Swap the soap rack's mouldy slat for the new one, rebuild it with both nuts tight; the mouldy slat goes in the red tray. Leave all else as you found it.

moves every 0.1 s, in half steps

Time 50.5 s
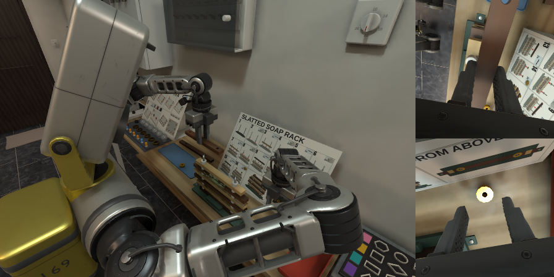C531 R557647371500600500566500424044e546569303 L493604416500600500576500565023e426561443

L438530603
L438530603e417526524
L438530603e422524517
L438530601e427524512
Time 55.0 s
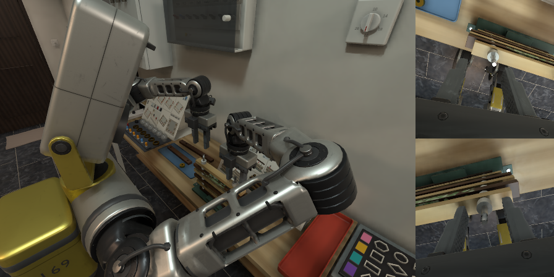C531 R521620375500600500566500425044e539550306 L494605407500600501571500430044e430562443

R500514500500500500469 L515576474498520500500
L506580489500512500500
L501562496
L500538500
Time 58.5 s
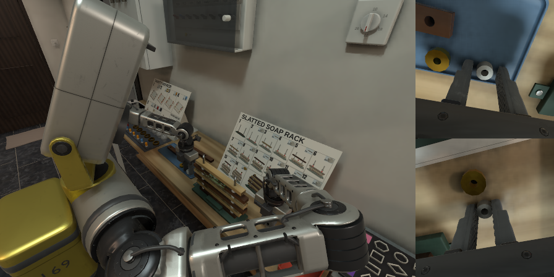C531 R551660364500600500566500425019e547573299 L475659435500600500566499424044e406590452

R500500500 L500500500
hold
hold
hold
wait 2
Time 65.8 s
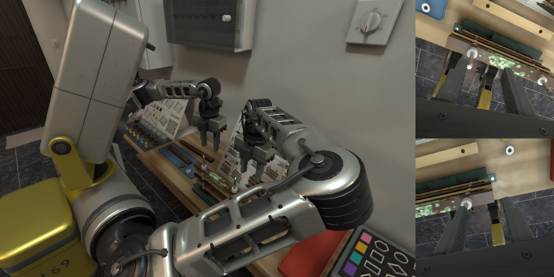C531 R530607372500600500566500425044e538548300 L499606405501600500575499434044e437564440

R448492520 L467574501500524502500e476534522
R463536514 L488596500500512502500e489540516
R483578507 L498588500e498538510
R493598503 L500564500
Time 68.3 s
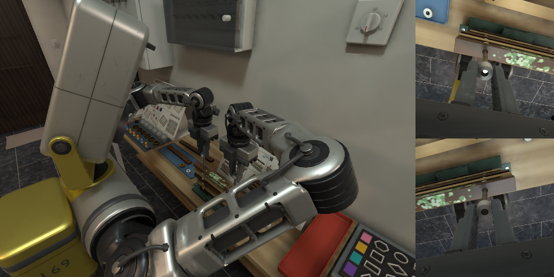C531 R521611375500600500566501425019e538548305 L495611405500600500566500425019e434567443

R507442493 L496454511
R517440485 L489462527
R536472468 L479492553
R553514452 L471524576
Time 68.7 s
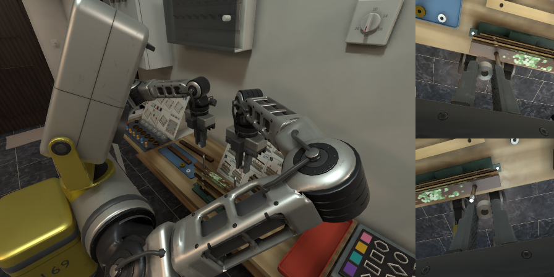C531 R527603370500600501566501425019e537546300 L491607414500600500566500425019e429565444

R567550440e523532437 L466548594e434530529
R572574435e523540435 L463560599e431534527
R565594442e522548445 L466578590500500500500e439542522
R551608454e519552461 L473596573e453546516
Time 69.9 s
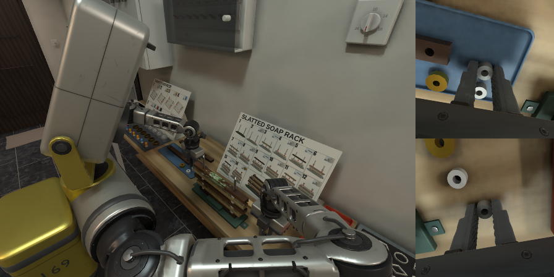C531 R546660353500600500566500425022e548575287 L482659440500600500566500425019e411590451

hold
hold
hold
hold
hold
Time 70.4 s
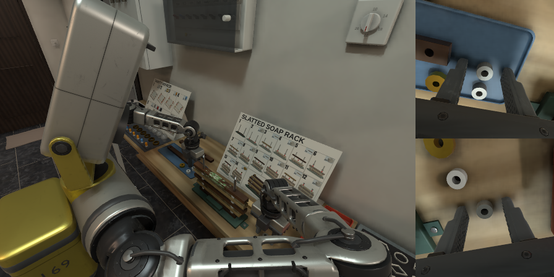C531 R546660353499600500566500425044e548575287 L482659440500600500566500425044e411590451

R500480500 L500480500
R500454500500506500500 L500458502500496500500
R495420503500530500500 L500436512500476500500
R490396509500558500500 L502428527500452500500
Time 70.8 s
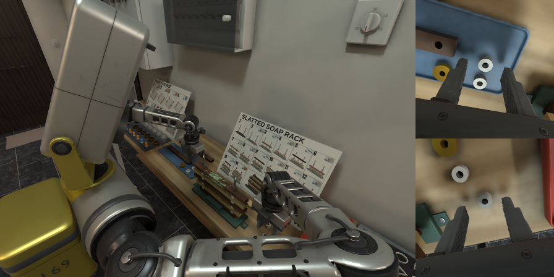C531 R546651353500600500559500419044e547571285 L482651441500600500571500430044e410587451

R482394519500580500500e487448502 L501440553500428500500
R473406528500594502500e487446518 L499458575500412500500
R461420538498598502500e486448534 L498468583498404500500
R453432547498600502500e484450546 L500470581500402500500
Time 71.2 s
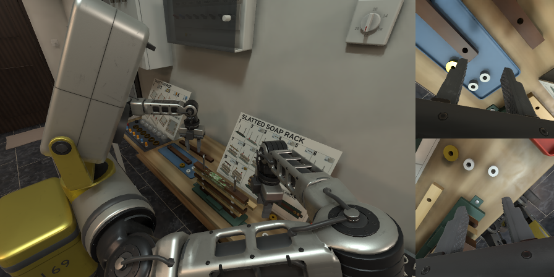C531 R540630359500600500497500400044e544560288 L482640456500600500599500484044e409583451

R444444557500600500500e480450559 L500470581500402500500
R434452566500598500500e474450569 L500472581500404500500
R422454576500578500500e468454582 L498478581500416500500
R417458583500556500500e460460589 L500488573502432500500
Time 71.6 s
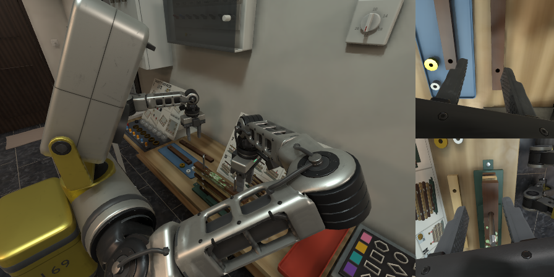C531 R526618373500600500434500425044e538549303 L482634473500600499586500552044e413581451

R417472579500530502500e459472588 L500508549502458500500
R427494573 L502526525502480500500
R446534554 L501522508
R466568535502500500500 L500510502500498500500
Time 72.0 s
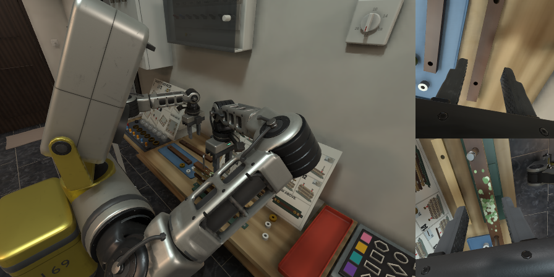C531 R510618388500600499425499434044e531547321 L482638480500600500573500569044e416582451

R485576516
R495564503
R500538500
R500516500500500500474
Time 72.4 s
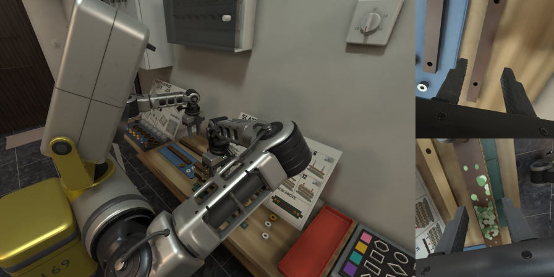C531 R508631390500600500425500434044e532552326 L482638480500600500572500569044e415582451

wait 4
R500500500500500500494
hold
hold
R500490500 L500520498500502500500
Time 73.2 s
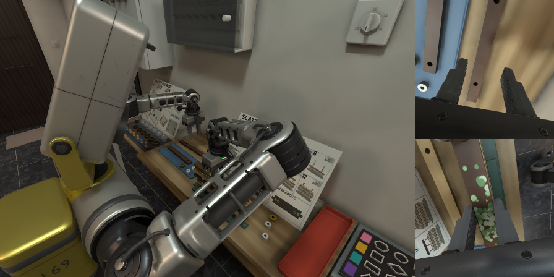C531 R508631390500600500425500434023e532552326 L482638480500600500573500569044e415582451

R500478500 L502544498
R500460500 L500568500
R500446500e492474486 L500582500
R500440500e488470486 L500580500500502500500
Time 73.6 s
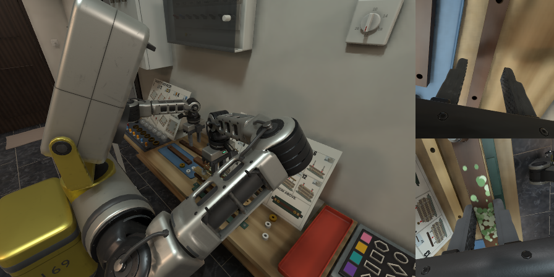C531 R508623390500600500425500434023e531549324 L482651480500600500573500568044e416588451

R502440500 L500564500
R502440500 L500538500
R502438498500502500500 L500514500500500500474
R508428489500514500500 L500502500
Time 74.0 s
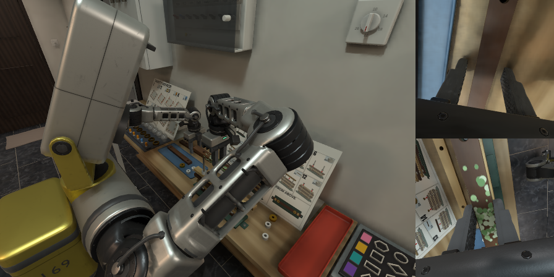C531 R508610390500600500424500435023e529544322 L482660480500600499574500568035e417592450

R520422479500528500500
R544438455500542500500
R568464433500552500500e513480421
R583484417500566500500e518488408 L500500500500500500494
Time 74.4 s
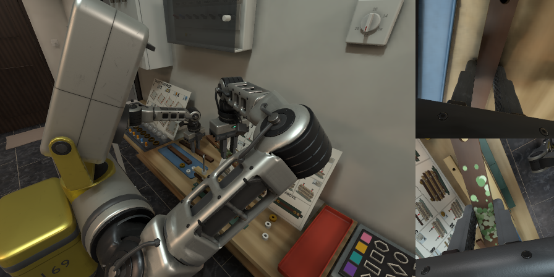C531 R515598383500600501411500455023e530539309 L482660480500600499574500568023e418592450

R589496410498576500500e516496405
R593500408498580500500e512504407 L500500500
R593502408498582500500e509510410
R593504408498580500500e515528415
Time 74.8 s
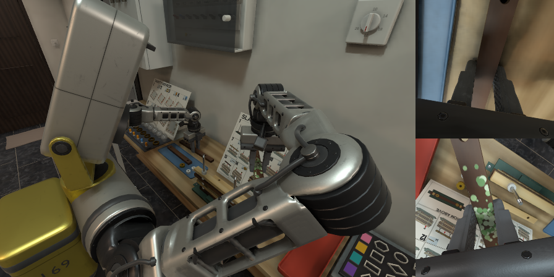C531 R535597364500600501401500510023e533539289 L482660480500600499574500567023e417592450

R594510411500578500500e524548421
R599528420500572500500e524556433
R599546430498562500500e525560451
R594568449498546500500e525560474
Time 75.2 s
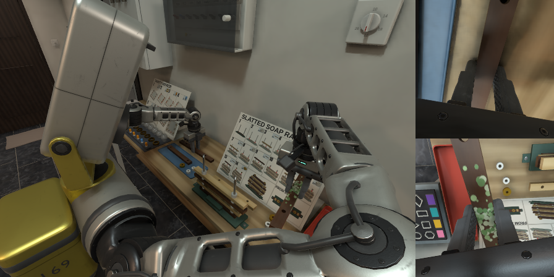C531 R555601345499600501421499562023e538551274 L482660480500600499574500568023e417592450

R586588470498530500500e526562490
R575606490498514498500
R564614507
R556618516
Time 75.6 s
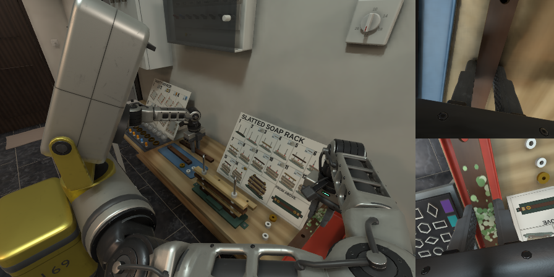C531 R574624340499600500435500576023e543563275 L482660480500600499574500567023e417592450

R551620521
R543620520
R532616516
R517596509
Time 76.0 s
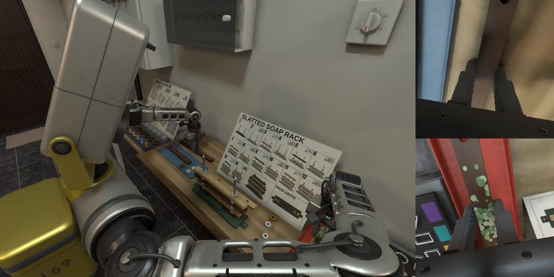C531 R583649343499600500435500576023e547573285 L482660480500600499574500568023e417592450

R505570505e507540515
R499538504
R500516502502498500517
hold
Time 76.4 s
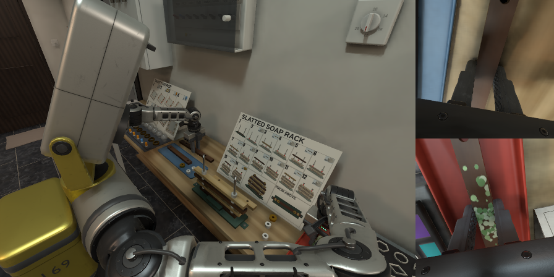C531 R584659344500600500434500575028e548579286 L482660480500600499574500568023e417592450

R498502502500500500500
hold
hold
hold
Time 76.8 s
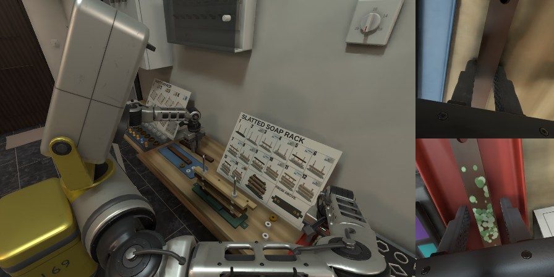C531 R584660344500600500434500576040e548579286 L482660480500600499574500568023e417592450

R500496500500500500504
R500482500
R500464500500494500500 L500496500
R494448501500470500500 L500480500
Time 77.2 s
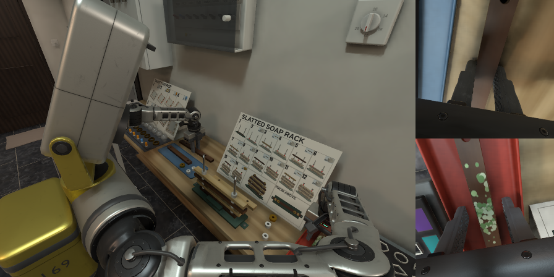C531 R584654344500600500431500573044e548577285 L482660480500600499574501567023e417592450

R485442504500440500500 L500458498
R472454507500420500500 L504434490
R464474508500412500500 L506420475
R460490509500408500500 L516422444
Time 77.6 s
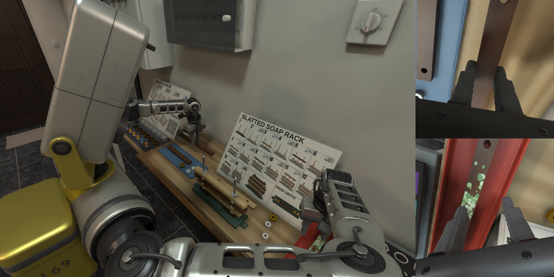C531 R577646345500600500402500521044e547574282 L483645476500600500574500568023e415587451

R460496509500408500500e499494496 L527432413
R462498510500408500500e499492496 L532438396e509466495
R462498510500408500500 L531440390e517464495
R464498508500408500500 L531440390
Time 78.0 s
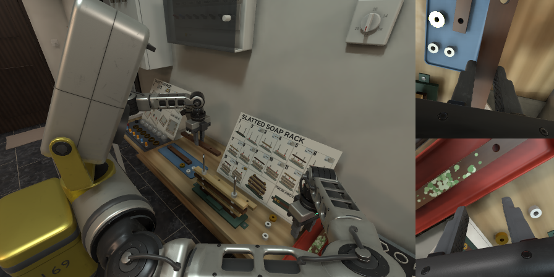C531 R569645347500600500412500453044e547573281 L489632454500600500574500568023e416579450

R464498508500406500500 L533440390498502500500
R464498508500406500500 L533440388
R464498510500408500500e500496500 L533440390
R462498510500408500500e500494502 L533438390500502500500
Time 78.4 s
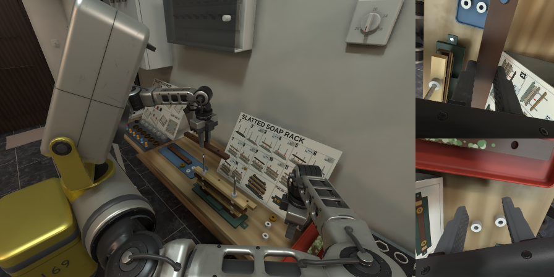C531 R562645349500600500455500411044e547574280 L496620433500600500574500567023e425573447

R462498510500408500500e500498500 L533440390
R460498509500408500500e500500500 L533440390
R458500511500408500500e501500506 L533440390
R453506512500408500500e502504511 L530444394
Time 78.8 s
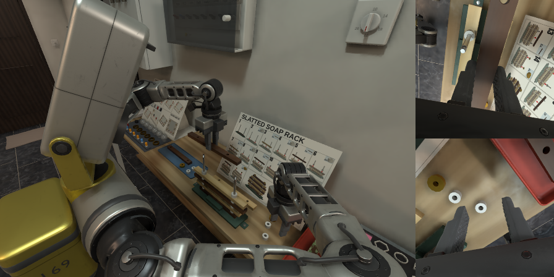C531 R553645351500600500522500403044e547573281 L503607409500600500575500566023e438564439

R454514510500414500500e502504511 L529456401498502500500
R466524506500438500500 L523490423
R483530505500466500500 L515524446
R493522503500486502500 L509542473500500500500
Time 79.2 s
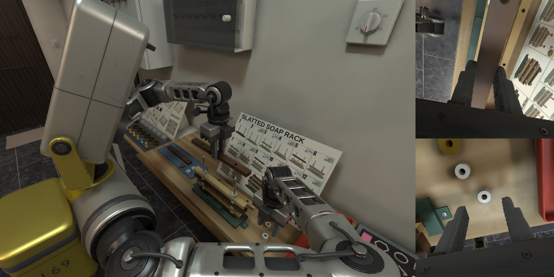C531 R546650353500600500565500424044e547575283 L508605391500600500575500566023e448561431

R498508500500496500500 L504542490
R500500500 L500528498
hold
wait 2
L498500500
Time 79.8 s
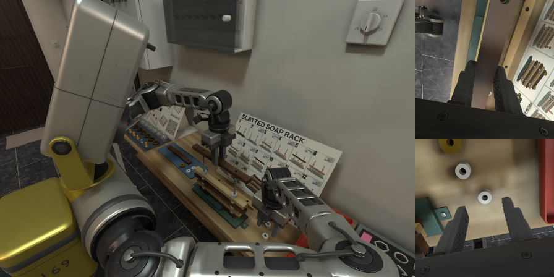C531 R546650353500600500566500425044e548575283 L508610390500600500575500566023e449564431

L498504500500502500500
L500506500
L500506500
L500508500
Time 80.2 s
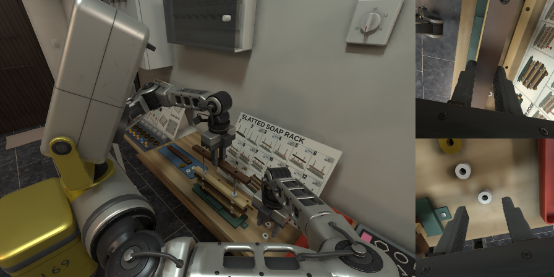C531 R546650353500600500566500425044e548575283 L508611390500600500576500565023e449564432

L500512500
L500518500
L500526500
L500542500
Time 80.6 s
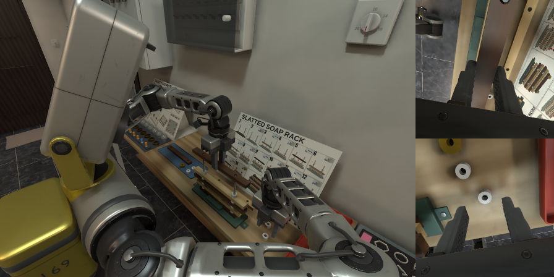C531 R546650353500600500566500425044e548575283 L508615390500600500576500565023e449566432

L500556500
L500562500
L500558500
L500542500
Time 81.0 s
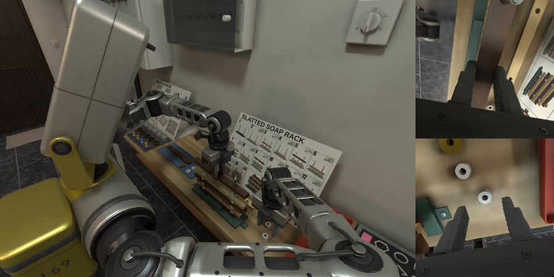C531 R546650353500600500566500425044e548575283 L508628390500600500576500565023e450573433

L500526500
L500512500
L500506500
hold
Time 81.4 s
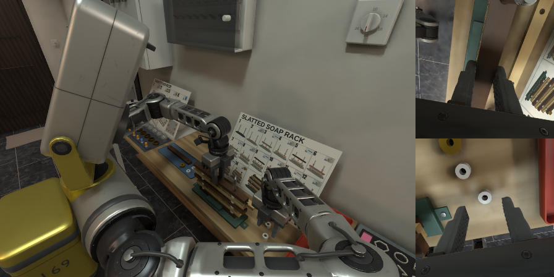C531 R546650353500600500566500425044e548575283 L508631390500600500576500565023e450575434

hold
L500500500500500500521
hold
hold
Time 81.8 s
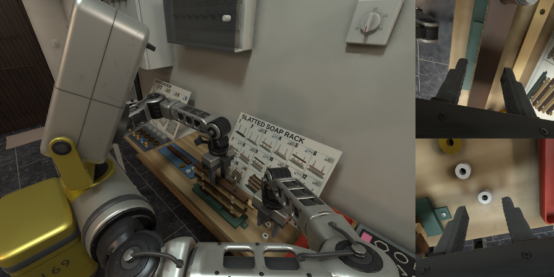C531 R546650353500600500566500425044e548575283 L508631390500600500576500565044e450575434

hold
L500496500
L500480500
L500458502500504500500
L496424510500518500500
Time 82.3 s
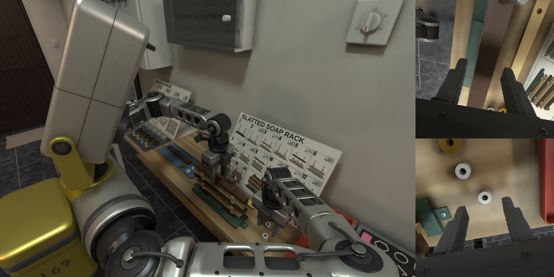C531 R546650353500600500566500425044e548575283 L508627390500600500577500564044e450572434

L488400522500532500500
L474404546500544500500
L462426571500552500500
L452460593500558500500
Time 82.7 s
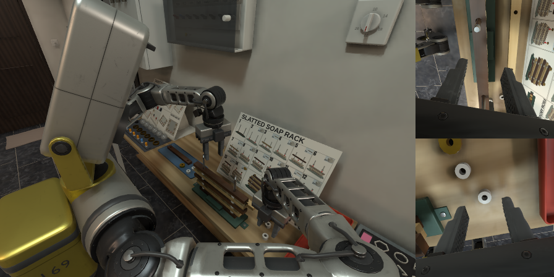C531 R546650353500600500566500425044e548575283 L504609397501600500590500543044e442565437

L445488608500566500500e417512549
L440512614500570500500
L441528610502572500500
L446552600502574500500
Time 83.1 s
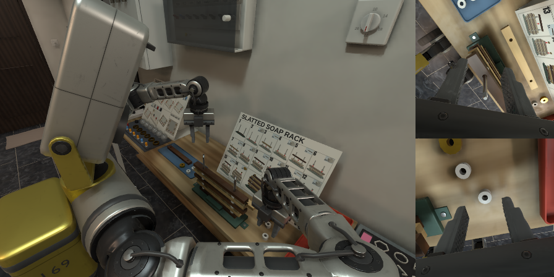C531 R546650353500600500566500425044e548575283 L490609423501600500599499488044e424571447

L454574590502572500500
L464598569502566502500
L476614547502562502500
L488620524500554500500e475548506
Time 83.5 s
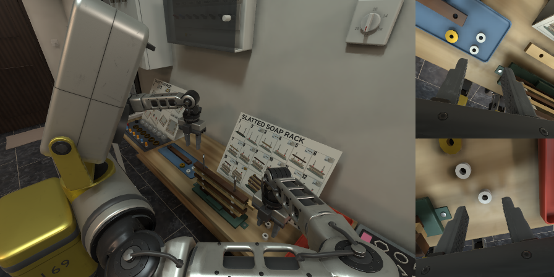C531 R546650353500600500566500425044e548575283 L482629439500600500581500442044e412582451

L494614511500544500500e487538502
L497588504500528500500
L500556500500512498500
L500526500
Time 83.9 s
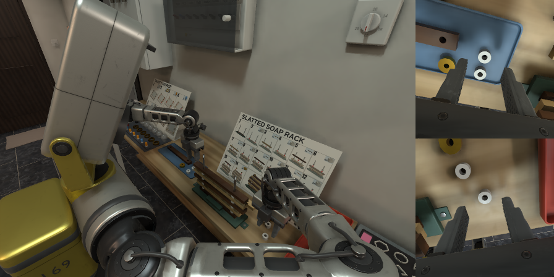C531 R546650353500600500566500425044e547576283 L482648440500600499566500425044e410589451

L500508500502500500500
hold
L500500500500500500500
hold
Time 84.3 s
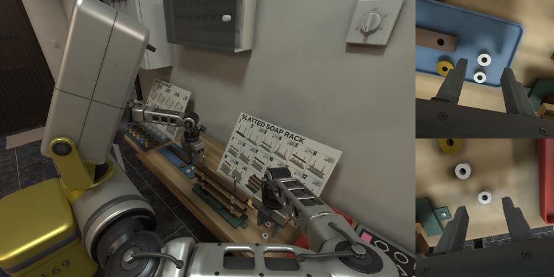C531 R546650353500600500566500425044e547576283 L482649440500600500566500425044e410589451

R500504500 L500502500
R500516500 L500516500
R500532500 L500532500
R500542500 L500542500
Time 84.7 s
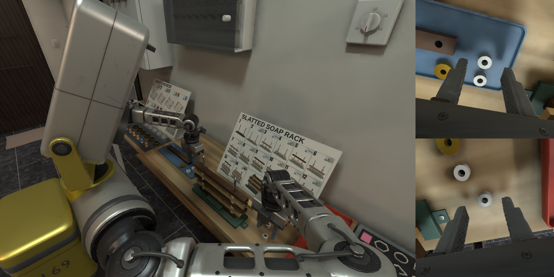C531 R546654353500600500566500425044e548577284 L482653440500600500566500425044e410591451

R500544500 L500542500
R500530500 L500530500
R500514500 L500514500
hold
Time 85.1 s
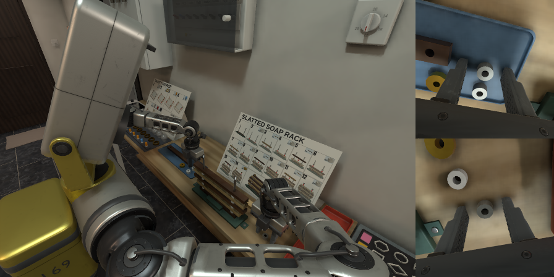C531 R546660353500600500566500425044e548580285 L482659440500600500566500425044e411593451

L500500500
R500500500500500500470 L500500500500500500470
hold
hold
